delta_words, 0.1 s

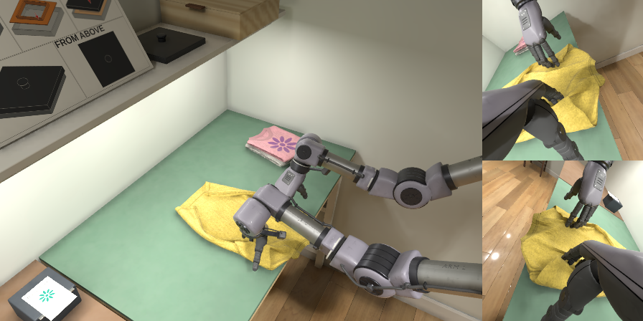R 179 906 925, 16 98 13, -76 21 -61, 96, tips 15 -12 123, 26 106 124, 5 106 125, -16 106 122, -39 100 104. L 57 906 725, -4 98 -20, -20 -21 -96, 96, tips 15 12 122, 26 -106 124, 5 -107 126, -16 -107 122, -39 -99 105. Base. Camera 938, 0 61 79, 100 -1 0

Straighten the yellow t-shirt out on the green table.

R right 5 up 3 away 9 tipaway 2 tipright 2t500500500i500500500m500500500r500499500l499502499 L left 7 up 3 near 10 tipnear 3 tipleft 1t500500501i500500500r500500500l499497498
